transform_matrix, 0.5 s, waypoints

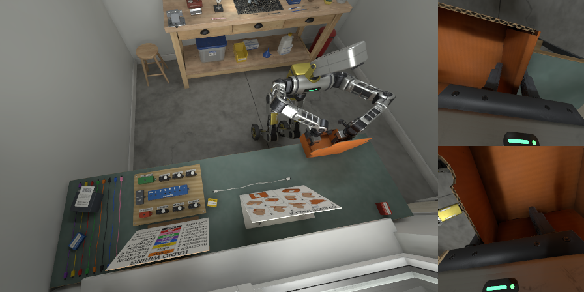R 429 -80 877, 1 5 -100, 100 1 1, 70. L 466 112 892, 0 3 -100, -1 100 3, 36. Base. Camera 840 -761 1941, -39 5 -92, 14 99 0
right matrix: -0.014 1.000 0.009 0.429 0.999 0.013 0.049 -0.080 0.049 0.010 -0.999 0.877; gripper: 0.070
left matrix: -1.000 -0.010 0.002 0.466 -0.010 1.000 0.028 0.112 -0.003 0.028 -1.000 0.892; gripper: 0.036
base: 0.000 0.000 0.000

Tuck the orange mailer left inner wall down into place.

right matrix: -0.016 1.000 -0.010 0.430 0.998 0.015 -0.063 -0.107 -0.063 -0.011 -0.998 0.895; gripper: 0.069
left matrix: -1.000 -0.016 -0.001 0.467 -0.016 0.998 0.053 0.136 0.000 0.053 -0.999 0.894; gripper: 0.034
